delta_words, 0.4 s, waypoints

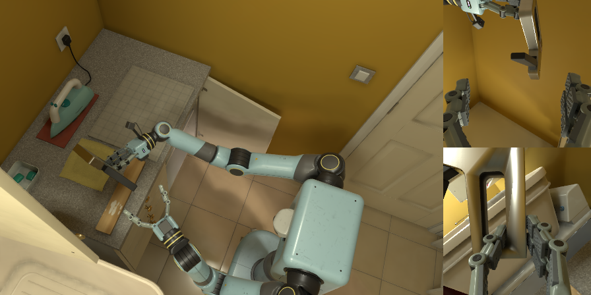R -280 1183 514, -71 -8 -70, -62 54 57, 24. L -151 1109 382, -64 -13 76, -77 8 -64, 104. Camera 2403, 8 89 46, 100 -9 0

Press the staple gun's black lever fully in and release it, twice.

R right 1 up 2 tipaway 0 close 24 L left 54 down 4 away 57 ccw 2 tipright 10
